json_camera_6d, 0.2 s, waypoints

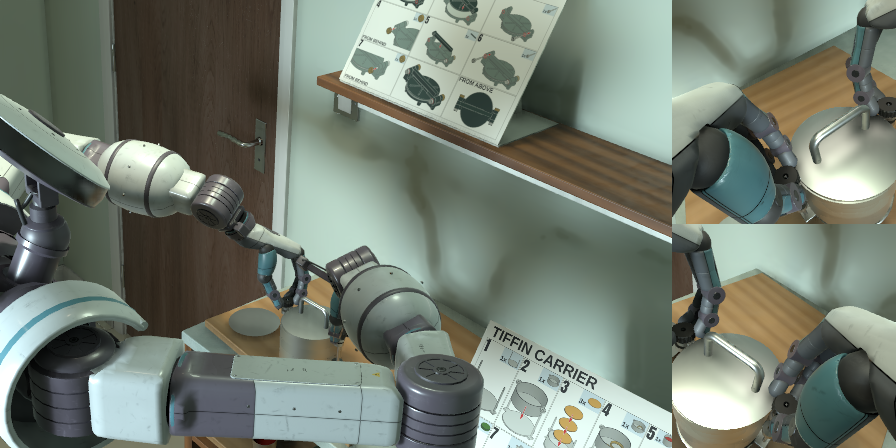R 7 208 1930, -29 79 55, 47 -38 79, 17, tips 19 40 152, 34 76 155, 9 80 154. L -107 152 2022, 7 96 26, -85 19 -49, 15, tips 27 -43 153, 34 -82 154, 8 -75 152. Base. Camera 2075, 7 -88 -47
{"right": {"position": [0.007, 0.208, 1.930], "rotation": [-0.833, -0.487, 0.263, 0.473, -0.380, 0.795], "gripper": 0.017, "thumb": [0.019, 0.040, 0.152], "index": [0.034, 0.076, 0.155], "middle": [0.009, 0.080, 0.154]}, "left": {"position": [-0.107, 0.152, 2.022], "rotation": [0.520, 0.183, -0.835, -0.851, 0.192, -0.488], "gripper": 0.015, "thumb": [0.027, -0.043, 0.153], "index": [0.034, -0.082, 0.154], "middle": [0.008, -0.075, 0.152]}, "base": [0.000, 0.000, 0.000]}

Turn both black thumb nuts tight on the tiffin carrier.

{"right": {"position": [0.007, 0.208, 1.930], "rotation": [-0.833, -0.487, 0.262, 0.472, -0.381, 0.795], "gripper": 0.002, "thumb": [0.022, 0.055, 0.148], "index": [0.032, 0.067, 0.152], "middle": [0.009, 0.076, 0.153]}, "left": {"position": [-0.107, 0.152, 2.020], "rotation": [0.527, 0.181, -0.830, -0.847, 0.189, -0.497], "gripper": 0.013, "thumb": [0.028, -0.043, 0.153], "index": [0.034, -0.082, 0.154], "middle": [0.008, -0.075, 0.152]}, "base": [0.000, 0.000, 0.000]}
